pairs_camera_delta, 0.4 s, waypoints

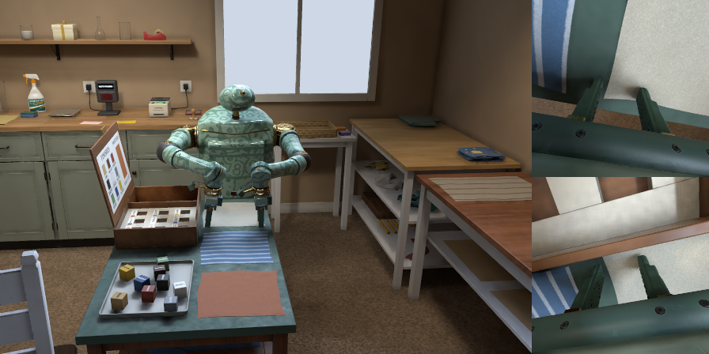R -234 179 1935, -17 93 31, -9 -33 94, 47. L -21 181 1949, 0 94 33, -10 -33 94, 47. Base. Camera 834, 1 -94 -33

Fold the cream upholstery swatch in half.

R: position x=-1 y=+4 z=+1 rotation rx=-0.1 ry=+0.0 rz=+0.0 | L: position x=+0 y=+1 z=+0 rotation rx=-0.1 ry=+0.0 rz=+0.0 | base forward=+0 left=+0 turn_left=+0.0
